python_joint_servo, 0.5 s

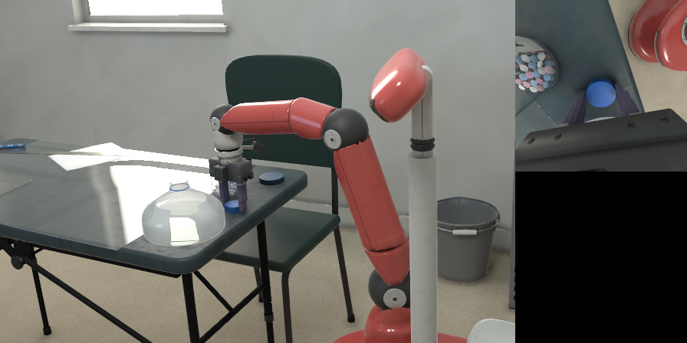R joints -21 10 -31 90 5 81 -88, 500 -40 755, 0 0 -100, -98 21 0, 49. Torso joints 190. Camera -474 1389 1452, 50 -80 -34, -86 -50 -8
arm.servo_j([-0.374, 0.172, -0.542, 1.575, 0.087, 1.420, -1.533])
arm.gripper.move(0.049)
torso.move(0.190)

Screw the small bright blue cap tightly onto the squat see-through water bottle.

arm.servo_j([-0.369, 0.175, -0.543, 1.573, 0.095, 1.421, -1.540])
arm.gripper.move(0.038)
